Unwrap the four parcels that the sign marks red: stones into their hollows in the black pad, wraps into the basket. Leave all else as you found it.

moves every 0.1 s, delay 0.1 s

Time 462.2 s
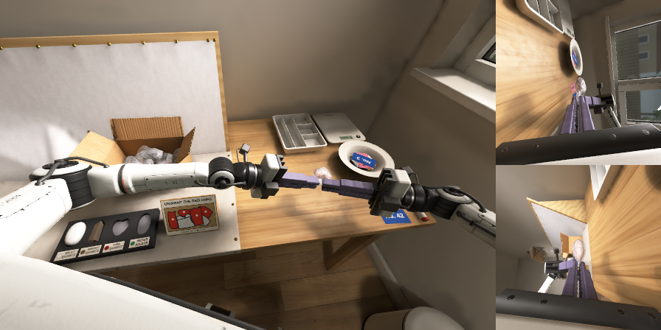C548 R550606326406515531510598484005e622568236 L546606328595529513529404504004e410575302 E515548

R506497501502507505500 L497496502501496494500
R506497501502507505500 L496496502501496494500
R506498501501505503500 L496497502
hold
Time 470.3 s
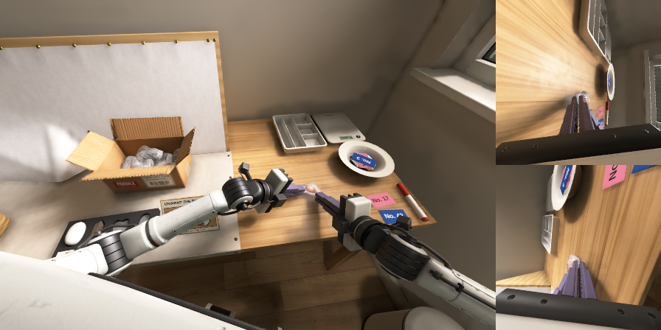C548 R555628331481553582508585447004e621579223 L543628337574553541545415529004e425604278 E515548

R522506494498514496500 L481506517502492504500
R523506494498514495500 L480506518502492504500
R524506493498514495500 L479506519
R524507493498514495500 L479506519503492505500
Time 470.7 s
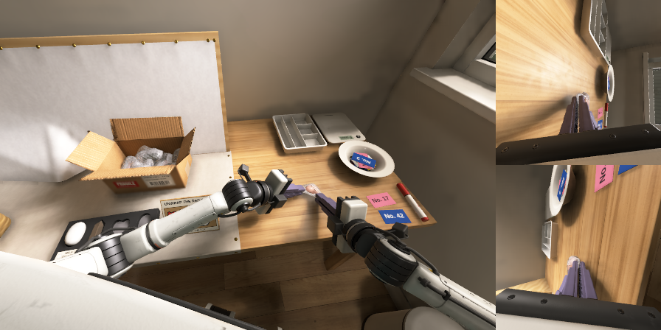C548 R555629330489553584502585447004e617583223 L543629337574552542543415530004e425604277 E515548

L479506519
R525506494
L479505519
hold
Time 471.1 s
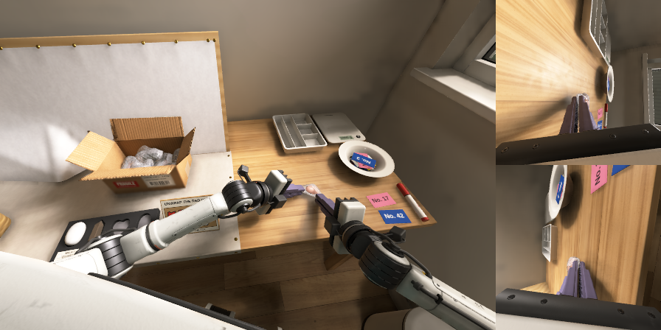C548 R555629330493552585499585448004e616586223 L543629337574552542542414530004e425605276 E515548

hold
R525506493497509495500 L478505520
R526506492 L477505521502494505500
R527506491497509494500 L476506521
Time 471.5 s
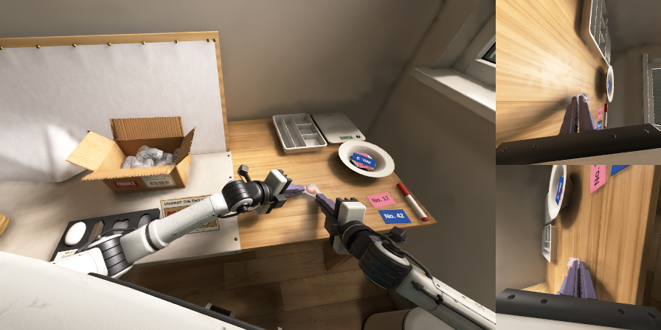C548 R555629330493552585498585448004e615586223 L542629338575552542542414530004e425605276 E515548

R528506491497510494500 L475506522503494506500
R529506491497510494500 L474505524
R529506491497510494500 L473505525503494507500
R529507491 L474506524
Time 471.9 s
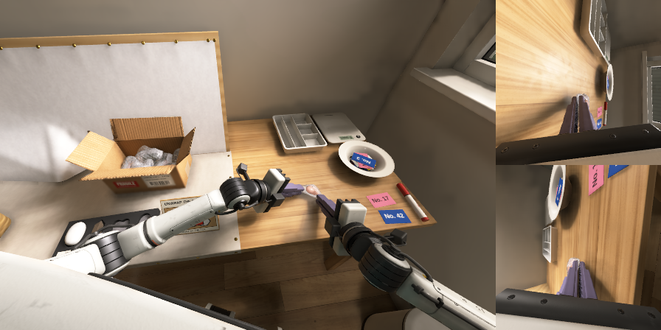C548 R556629329494552585497585448004e615586222 L542629338576551539542414529004e424603278 E515548

hold
hold
hold
R526507491496507494500 L477506524504493506500
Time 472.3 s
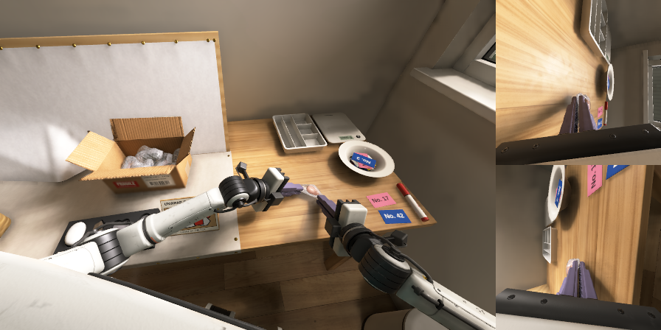C548 R556629329495552585497585448004e615586222 L541629338576552539543415529004e423603279 E515548

R525507490496506494500 L479506525504495506500
R523508490497505494500 L480506526503496506500e494493509
R521508490497505494500 L480507526503496506500
R520508490497504494500 L481506526504497506500
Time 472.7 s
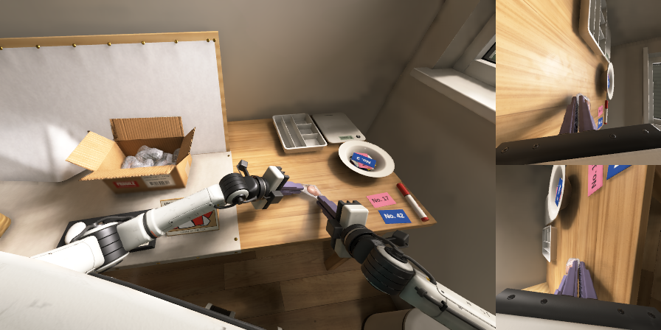C548 R556629328493552585498585448004e616585221 L542630339578552536544415527004e423601281 E515548

R519507489496504494500 L482506527504497505500
R518507489496504495500 L483505527503496505500
R517507488497503495500 L483505527503496505500
R516508487497502496500 L483505527504497505500
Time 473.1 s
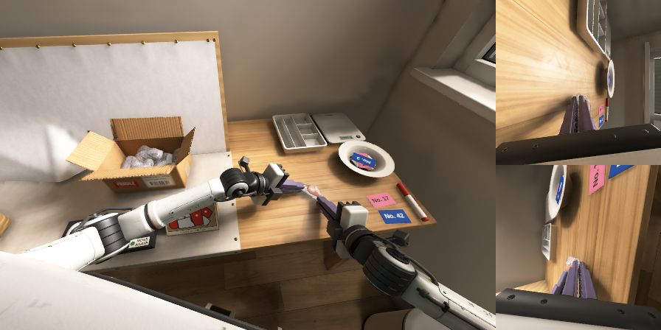C548 R556629328491552585501586448004e617585221 L543630341579552532546415525004e422598285 E515548

R514508487496502496500 L483505527504497505500
R513508487496503496500 L484504528504497505500
R513507487496503496500 L484504528504496504500
R513507487 L484504527504495504500
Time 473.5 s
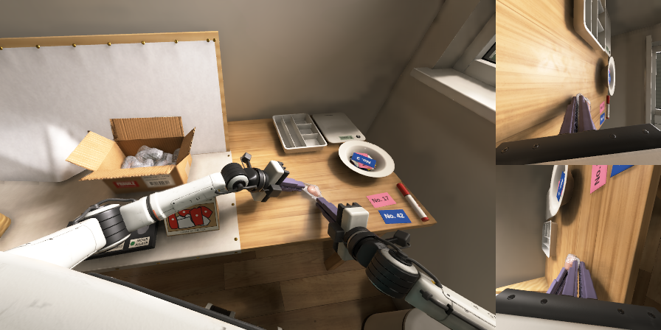C548 R555630327489551585504586449005e618584220 L544631342581552527548415522004e423595289 E515548

hold
R514507488496504497500
L482503525
hold
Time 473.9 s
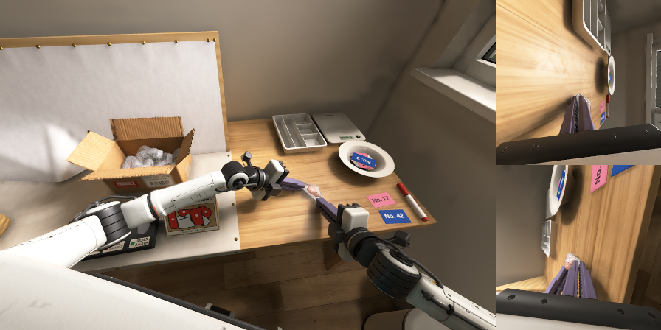C548 R555630327488551585504586449004e618583220 L544631343581553526548415521004e423594290 E515548

hold
R515506488496507497500 L481503525504491504500
R516506488496510497500 L480503525504490504500
R516506489496511496500 L479503524504490504500
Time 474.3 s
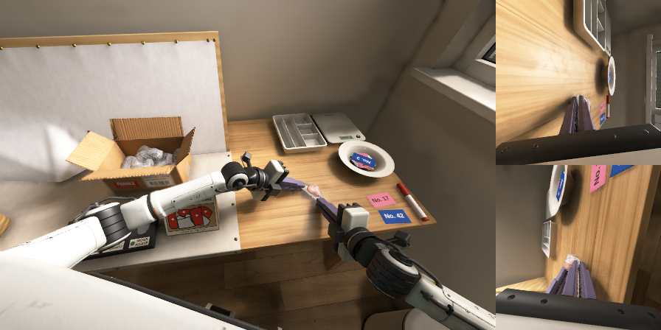C548 R555630327490552585503586448004e618583220 L544631342581553527548415522004e423595290 E515548

R517507489496511496500 L479503525504490504500
R518507488496511497500 L478503525504490504500
R520506488496512497500 L478503525504490504500
R520506489496512496500 L477503526504489505500
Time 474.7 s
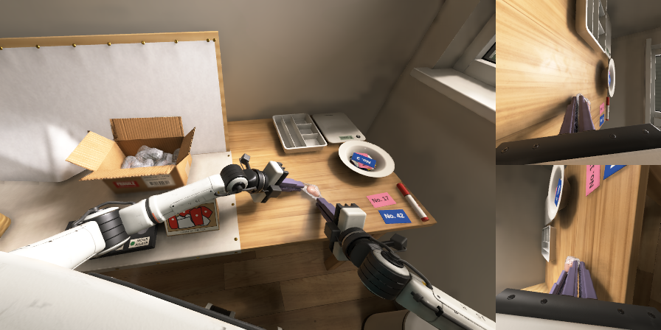C548 R556630327496552586498586448004e615587220 L543631342580552529547415524004e423596288 E515548

R521507489496513496500 L476504526504489505500
R522507489496513496500 L476504526504489505500
R523507488496513495500 L476504526504489505500
R524507488495514495500 L475504526504489505500
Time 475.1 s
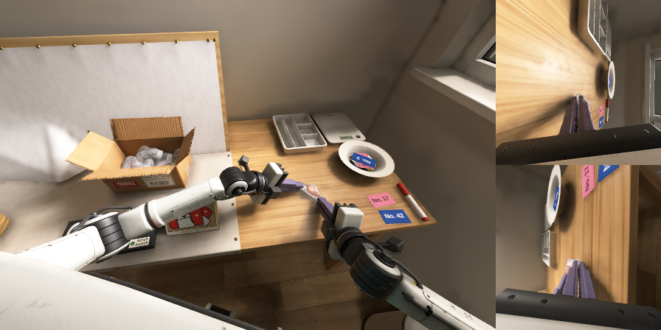C548 R556630327502551586493586449004e612590221 L543631342579552532545415526004e422598286 E515548

R524507489495514495500 L474504526504489505500
hold
hold
hold
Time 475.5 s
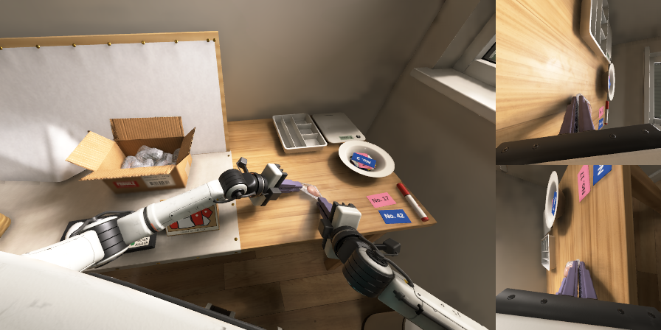C548 R556630327507552585490585449004e610592222 L542631342578552534544415527004e422599284 E515548

hold
R524507491497500490500 L478504525509496508500
R524506493499492485500 L479504523514500510500
R524506495500489484500 L480503522515502510500e491490509
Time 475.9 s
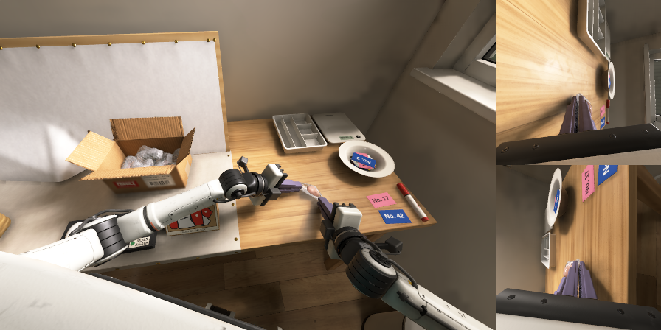C548 R557630328503551586498586449004e611591222 L542630342578552534547414521004e422599284 E515548

R523505496499488484500 L481503521514503510500
R522505497499487484500 L481504520514504510500
R522505497500487484500 L482504518514504510500
R521504498501486484500 L483503516514504510500
